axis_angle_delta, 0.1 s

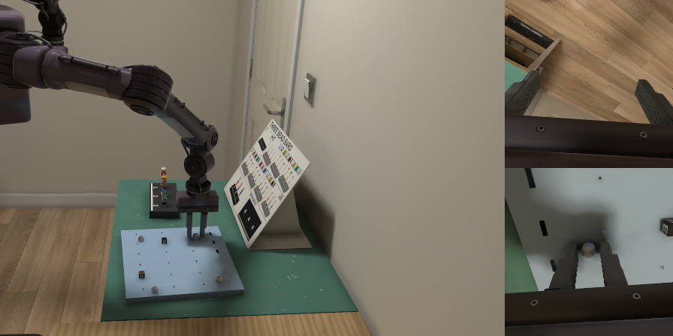R 484 -346 36, 0 0 -100, -92 40 0, 25. L 350 373 320, 0 0 -100, 0 100 0, 110. Base. Camera -267 -1477 764, 59 72 -36, 79 -61 8

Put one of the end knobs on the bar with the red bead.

right position: 0.0 0.0 -0.1; rotation: -0.02 0.11 0.99 0.5; gripper: 0.0
left position: 0.0 0.0 0.0; rotation: 0.02 -1.00 0.03 0.1
base: 0.0 0.0 0.0
